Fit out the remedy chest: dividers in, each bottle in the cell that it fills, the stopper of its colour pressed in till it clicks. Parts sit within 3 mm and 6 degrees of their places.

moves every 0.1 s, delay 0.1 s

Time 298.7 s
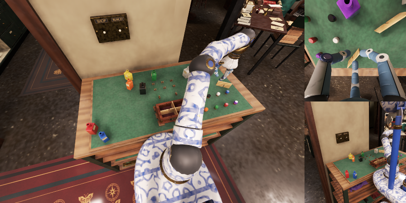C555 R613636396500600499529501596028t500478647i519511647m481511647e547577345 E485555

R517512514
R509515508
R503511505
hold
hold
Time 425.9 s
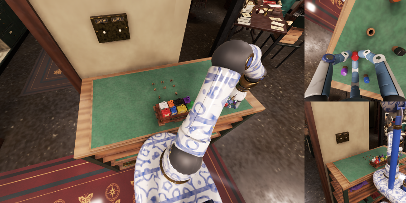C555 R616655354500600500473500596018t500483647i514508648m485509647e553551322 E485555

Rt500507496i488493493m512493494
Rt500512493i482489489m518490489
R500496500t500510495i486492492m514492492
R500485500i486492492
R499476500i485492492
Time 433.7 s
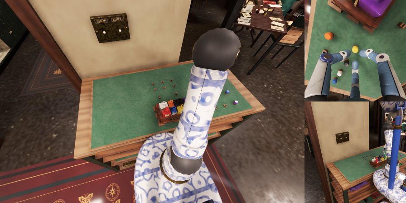C555 R577646366500600499474501597027t500479646i518511646m481511647e534540312 E485555

hold
hold
R499501500
hold
hold
hold
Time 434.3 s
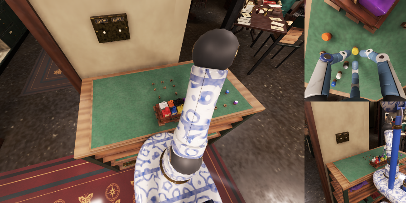C555 R577648367500600500474500597027t500479646i518511646m481511647e535541314 E485555

R500508500t500497501i503501501m498501500
R500515500
R500517500t500498500
R500515500i501501500
R500509500
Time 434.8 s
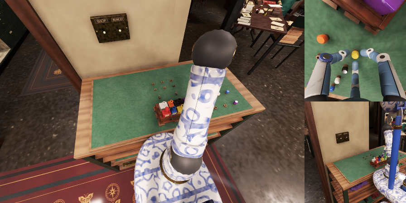C555 R577653367500600500474500597032t500476647i521511647m479512647e536542316 E485555

hold
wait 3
Rt500505500i495497500m505497500
hold
Rt500505500m505497500
Rt500505500i495497500m505497500
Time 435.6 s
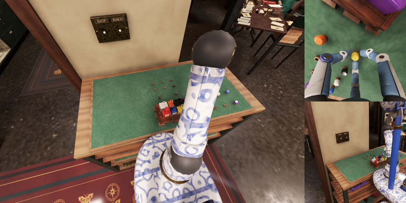C555 R577655367500600500474500597025t500480647i518510647m482510647e536543317 E485555

Rt500505500i495497500m505497500
Rt500505500i495497500m505497500
Rt500503498i496498497m505497497
Rt500508496i488493493m512493493
Rt500513492i482490488m519489487
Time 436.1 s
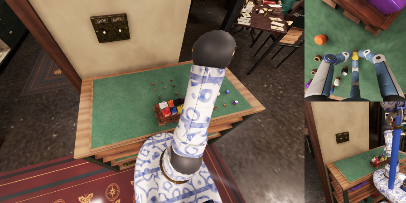C555 R577654367500600500474500597017t500484647i515508648m485508648e536543317 E485555

Rt500515492i481489488m520489487
R500495500m519489488
R500485500t500514493
R499475499
R498469499
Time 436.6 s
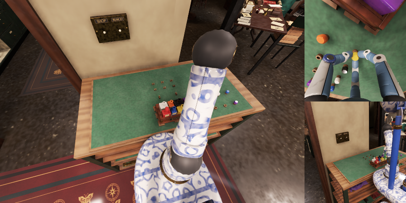C555 R577651367500600500474500597015t500484646i514508646m487508646e535542315 E485555

R496467497
R494468495
R490469492
R486471489500500500500
R477474482
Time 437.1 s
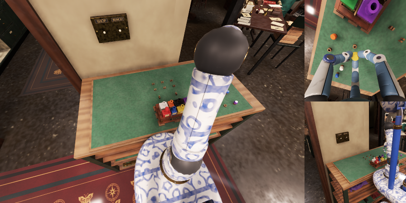C555 R574633364500600500474500597015t500484646i514508646m487508646e533536304 E485555

R466478474
R457485467
R453495464499500500500
R456502465
R462506470
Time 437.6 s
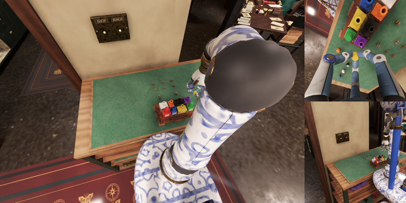C555 R555623350501600501474500597015t500484646i514508646m487508646e531529278 E485555

R471510478
R481514486
R491513493
R497507498
R499503500
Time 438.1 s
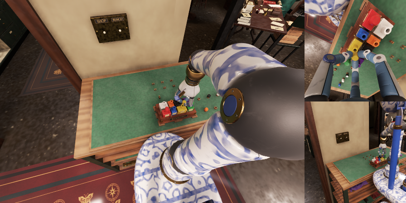C555 R541628339501600500474500597015t500484646i514508646m487508646e532529267 E485555

hold
hold
hold
R501505499t500521488i473485481m526484480
R501508499t500526483i467482473m532480473
R501509500t500527483i467481473m533480472
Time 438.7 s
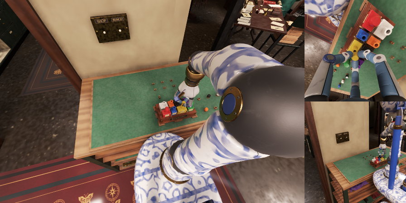C555 R541629339501600500474500597015t500485646i513507646m487508646e532529267 E485555

R500509500
R500510500
R500511500
R500513500
R500515500
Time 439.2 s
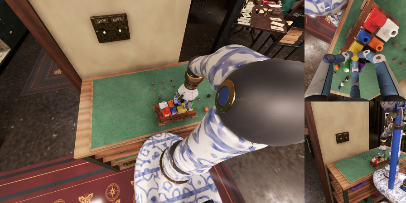C555 R541633339501600500474500597014t500485645i513507646m487507646e531529270 E485555

R500515500
R500513500
R500508500
R500502500
R500499500
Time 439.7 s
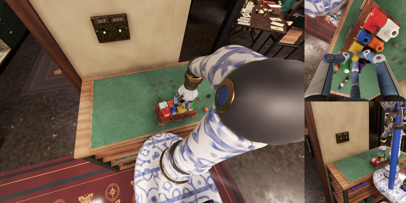C555 R541633339501600500474500597014t500485645i513507645m487507645e531529270 E485555

R500497500
hold
hold
hold
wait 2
R500502500t500514493i482490489m519489489
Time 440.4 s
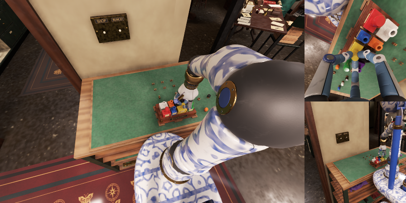C555 R541632339501600500474500597014t500485645i513507645m487507646e531529269 E485555

R500504500t500501500i499500500m501500500
Rt500499500i501500500m499500500
R501500500t500499500i501501500m499501500
R501491500t500498499i501501499m499501499
R504481502t500498499i501501499m498501499
